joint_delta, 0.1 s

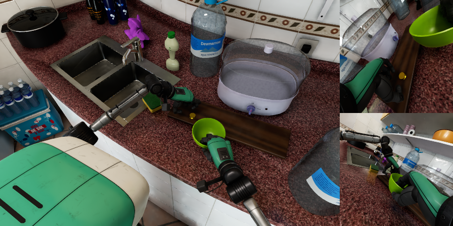R joints -7 75 5 141 -131 25 -145, 449 -144 100, 39 44 -81, 74 38 56, 1, tips 16 41 122, 21 59 125, 4 56 124, -12 55 122, -28 60 109. L joints 68 16 -46 78 59 -70 -12, 618 -20 57, 7 -9 -99, -58 80 -11, 25, tips 16 -19 107, 16 -74 107, 6 -44 74, -10 -40 66, -22 -39 59. Torso joints 220. Camera 56 -203 799, 56 26 -79, 38 -93 -4

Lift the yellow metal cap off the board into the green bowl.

R365501642501559485450499t500511496i500491497m500500499r500501500l500500500 L539455472429489465503499t500500500i500500500m500500500r500500500l500500500
